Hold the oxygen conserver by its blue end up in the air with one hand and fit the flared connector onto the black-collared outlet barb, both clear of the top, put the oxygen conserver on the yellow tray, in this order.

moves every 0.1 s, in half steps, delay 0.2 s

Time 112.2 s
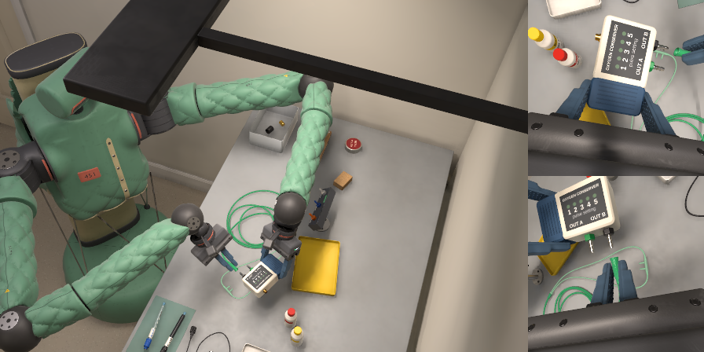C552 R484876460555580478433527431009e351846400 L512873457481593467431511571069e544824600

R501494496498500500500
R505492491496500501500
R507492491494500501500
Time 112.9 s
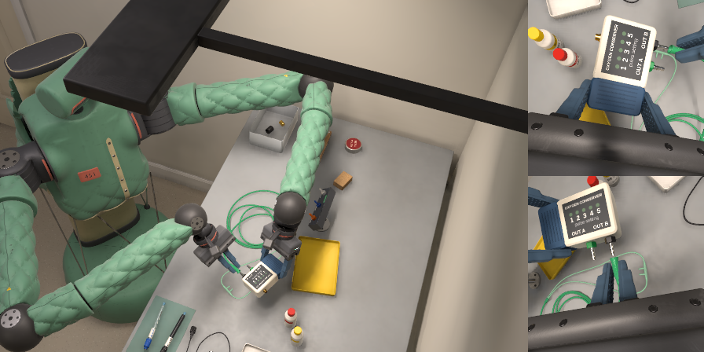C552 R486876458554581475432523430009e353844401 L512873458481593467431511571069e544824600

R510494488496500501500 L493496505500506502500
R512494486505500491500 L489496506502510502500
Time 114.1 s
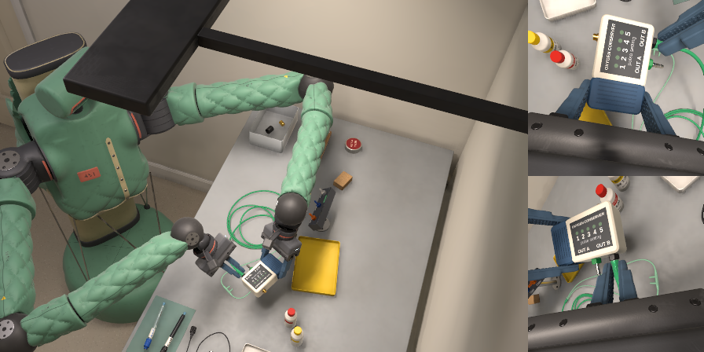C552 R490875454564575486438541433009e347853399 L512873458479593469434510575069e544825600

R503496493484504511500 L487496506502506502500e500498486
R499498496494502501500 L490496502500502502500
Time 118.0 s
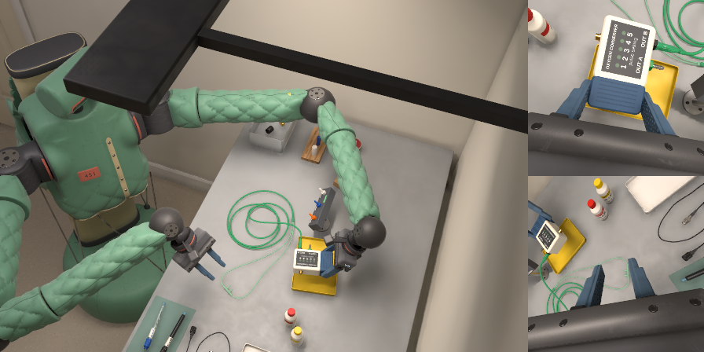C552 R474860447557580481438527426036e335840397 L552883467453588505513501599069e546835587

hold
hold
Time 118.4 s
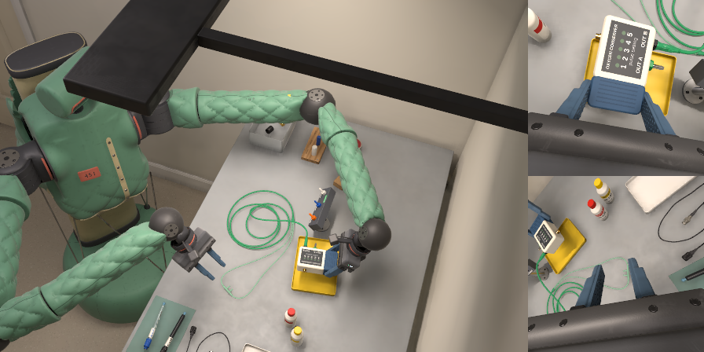C552 R474860447557580481438527426036e335839397 L554883467452588507517501599069e546835586

L500560498502496500500
L500570500
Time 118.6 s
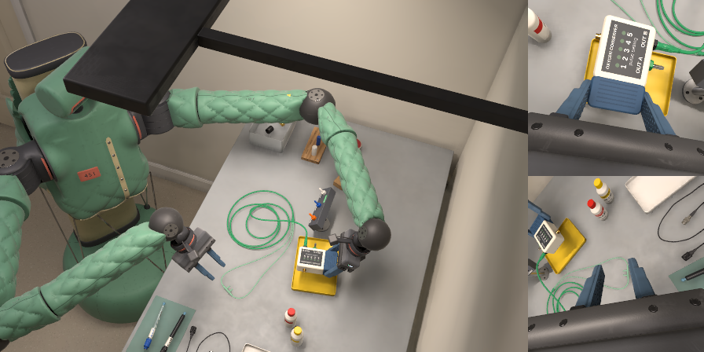C552 R474860447557580481438527426036e335840397 L554883467453588507517501599069e546835586

L498554502
L496538501e499518484
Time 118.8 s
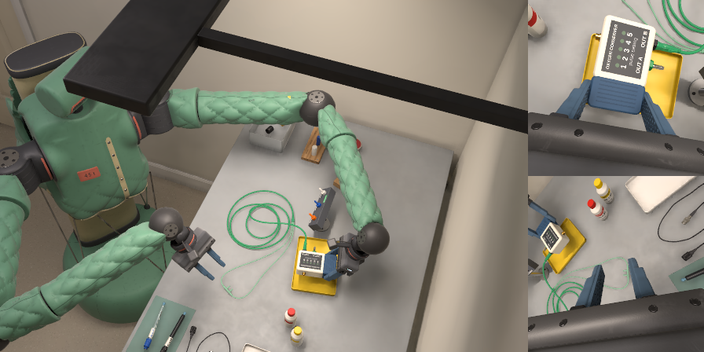C552 R474860447557580481438527426036e335840397 L554890467453588507516500599069e546837585

L496524501e499514482
L498512500e499508480
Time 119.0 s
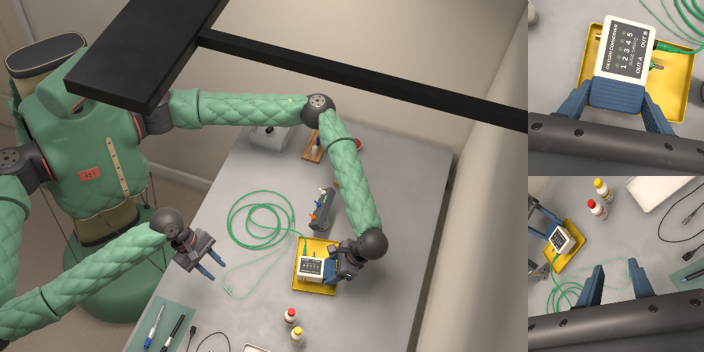C552 R474860447557580481438527426036e335840397 L554896467453588507515500599069e546840586

L498506502e499510482
hold
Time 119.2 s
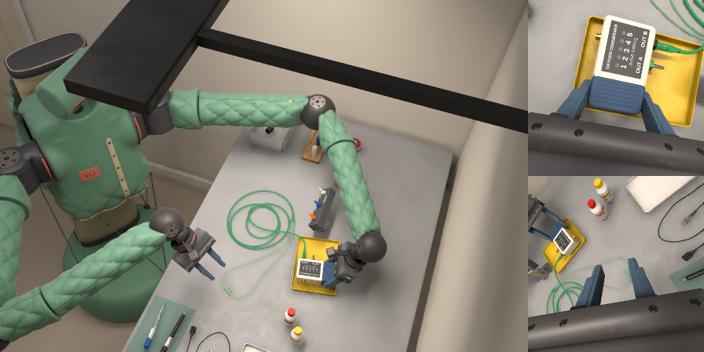C552 R474860447557580481438527426036e335840397 L554900467453588507515500599069e546841586

hold
L498500500500500500515
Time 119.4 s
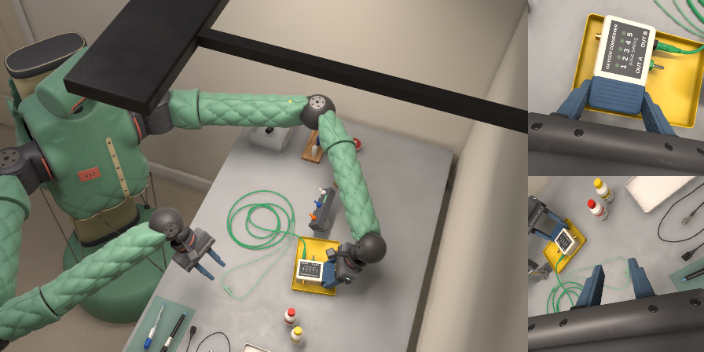C552 R474860447557580481438527426036e335840397 L554901467453588507515500599069e546841586

hold
hold
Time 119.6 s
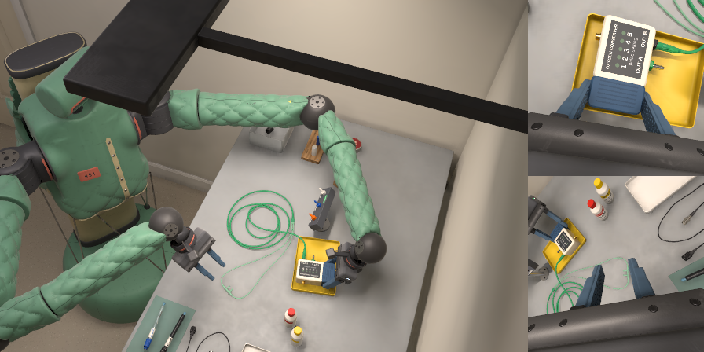C552 R474860447557580481438527426036e335840397 L554901467453588507515500599069e546841586

hold
L498486500
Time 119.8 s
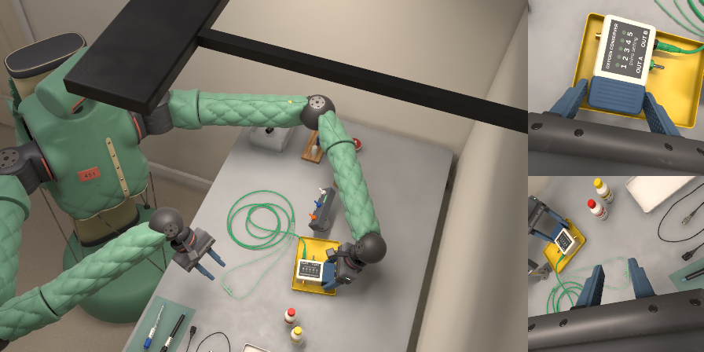C552 R474860447557580481438527426036e335840397 L554901467453588507515500599084e546841585

L500472502
L502452502
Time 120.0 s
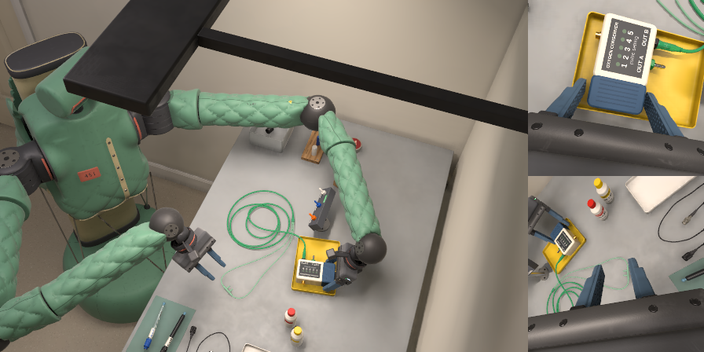C552 R474860447557580481438527426036e335840397 L555901467453588507515500599084e546842585

L506438499
L510426498500500500511e496480474
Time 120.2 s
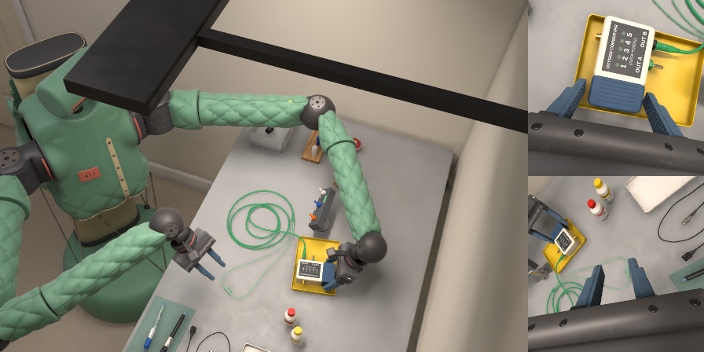C552 R474860447557580481438527426036e335840397 L555899467453588507515500599084e546841586

L514418498e493472473
L516422497500500500516e493474471
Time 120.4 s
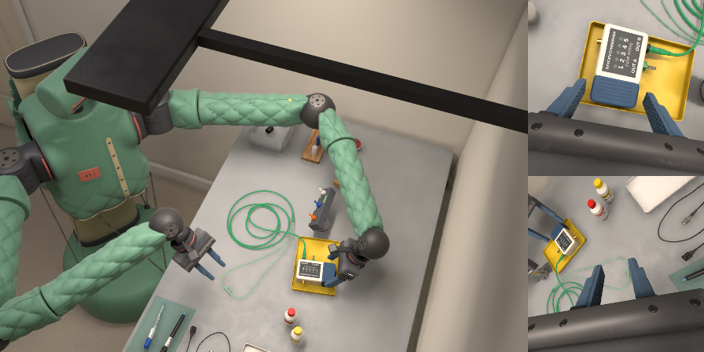C552 R474860447557580481438527426036e335840397 L556893467453588507515501599084e546839585

L514438498
L508460501
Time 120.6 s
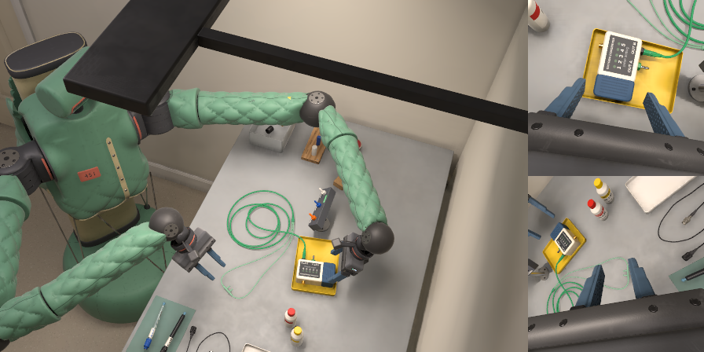C552 R474860447557580481438527426036e335840397 L557887467452588507515501599085e546836585

hold
L498494500
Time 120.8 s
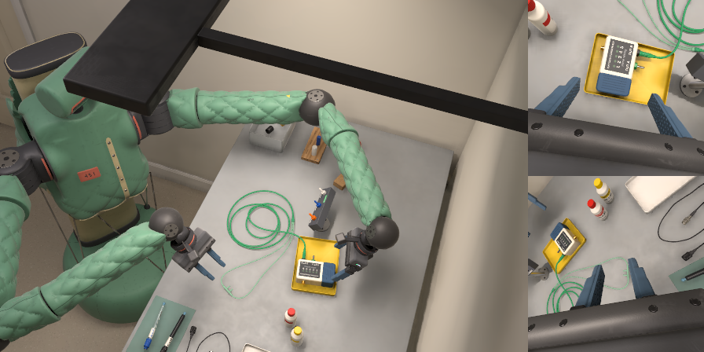C552 R474860447557580481438527426036e335840397 L559878466452588507515501599100e545833583

hold
hold
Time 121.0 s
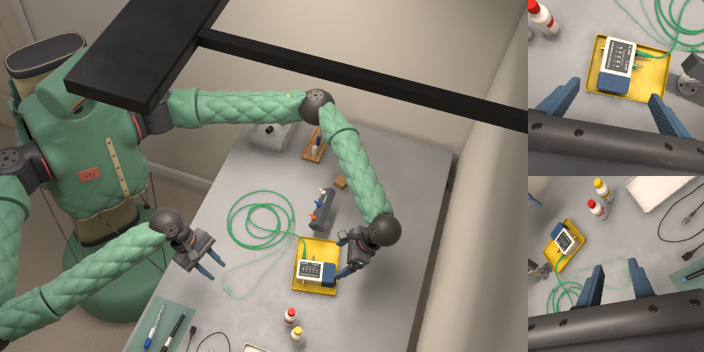C552 R474860447557580481438527426036e335840397 L560876466452588507515501599100e545833583

hold
hold
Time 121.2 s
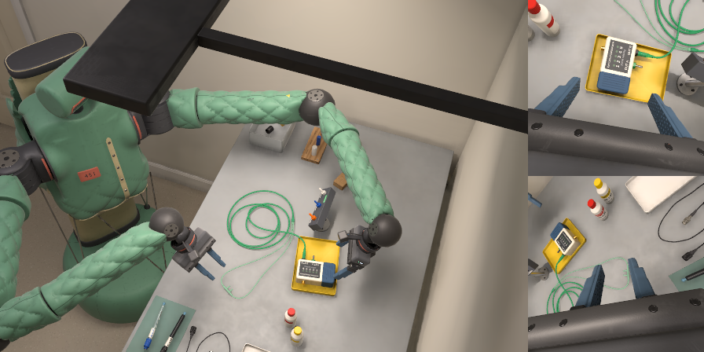C552 R474860447557580481438527426036e335840397 L560876466452588507515501599100e545833583

hold
hold
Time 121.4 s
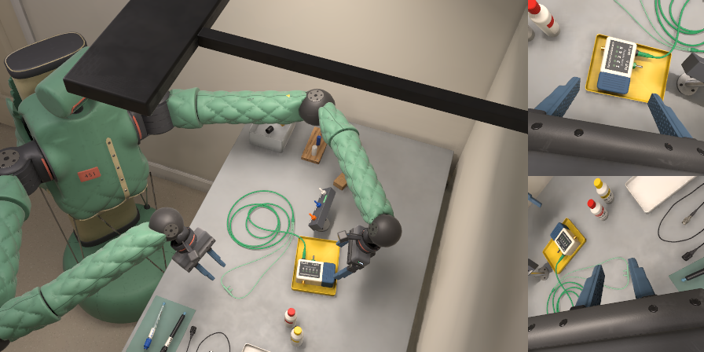C552 R474860447557580481438527426036e335840397 L560876466452588507515501599100e545833583

hold
hold
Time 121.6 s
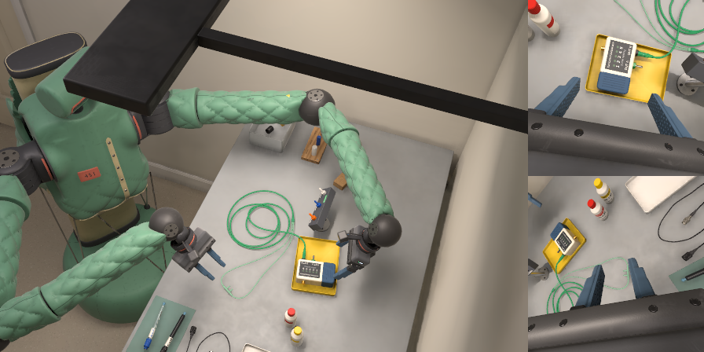C552 R474860447557580481438527426036e335840397 L560876466452588507515501599100e545833583

hold
hold
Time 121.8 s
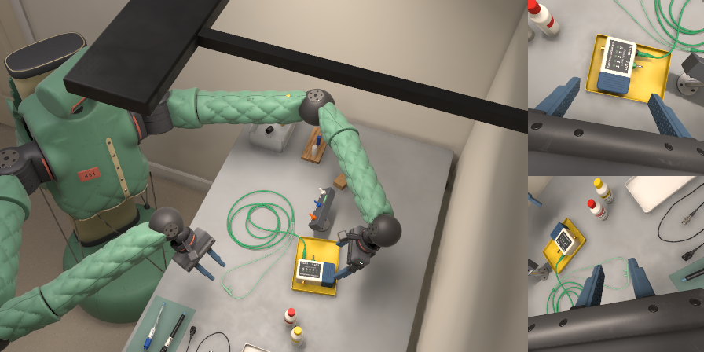C552 R474860447557580481438527426036e335840397 L560876466452588507515501599100e545833583

done
